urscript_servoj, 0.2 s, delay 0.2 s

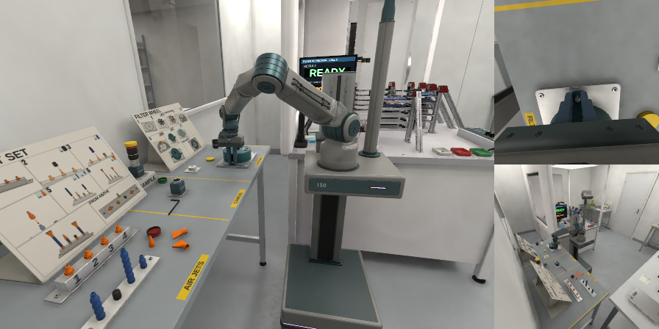R joints 44 55 -71 114 63 61 37, 28 -459 32, 0 0 -100, -3 -100 0, 14. Torso joints 513. Base. Camera 1064 -143 420, -91 -22 -35, -21 98 -5
servoj([0.7696, 0.9685, -1.2306, 1.9895, 1.0953, 1.0687, 0.6380])
rq_move(222)
set_torso([0.513])
set_base([0.000, 0.000, 0.0000])

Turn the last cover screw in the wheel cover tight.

servoj([0.7674, 0.9790, -1.2241, 1.9615, 1.0898, 1.0731, 0.6708])
rq_move(225)
set_base([0.000, 0.000, -0.0005])
